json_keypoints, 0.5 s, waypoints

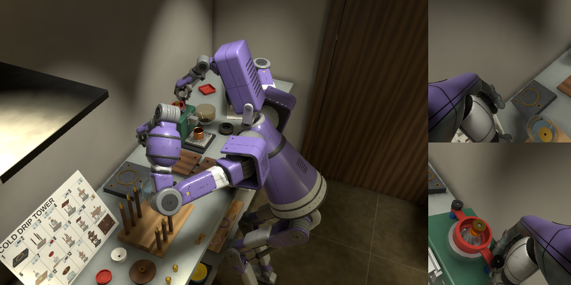R 581 -334 214, 0 0 -100, 91 41 0, 18, tips 15 31 124, 24 64 125, 7 64 125, -10 40 66. L 418 250 384, 0 0 -100, -99 15 0, 43, tips 15 -18 124, 24 -75 126, 6 -76 125, -10 -40 66. Base. Camera -230 1179 1313, 30 -71 -64, -92 -39 1
{"right": {"points": [580.6, -333.7, 333.9, 563.2, -341.6, 213.9, 597.9, -325.7, 213.9], "thumb": [14.7, 30.7, 124.2], "index": [23.8, 63.8, 125.3], "middle": [6.5, 64.0, 125.2], "ring": [-9.9, 40.4, 65.9]}, "left": {"points": [418.1, 250.8, 504.3, 387.5, 255.1, 384.2, 449.5, 245.8, 384.4], "thumb": [14.6, -17.7, 124.0], "index": [23.6, -75.1, 125.6], "middle": [6.1, -75.6, 125.1], "ring": [-9.9, -40.2, 66.2]}, "base": [0.0, 0.0, 0.000]}

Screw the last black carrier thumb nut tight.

{"right": {"points": [580.7, -333.7, 333.9, 571.1, -336.8, 213.9, 590.1, -330.5, 213.9], "thumb": [17.3, 54.7, 115.5], "index": [21.4, 49.6, 121.1], "middle": [5.5, 51.6, 120.7], "ring": [-9.9, 40.4, 62.9]}, "left": {"points": [417.9, 250.7, 504.4, 387.6, 255.0, 384.3, 449.0, 245.8, 384.5], "thumb": [14.7, -18.6, 124.0], "index": [23.6, -74.5, 125.6], "ring": [-9.9, -40.2, 66.3]}, "base": [-0.2, 0.0, -0.001]}
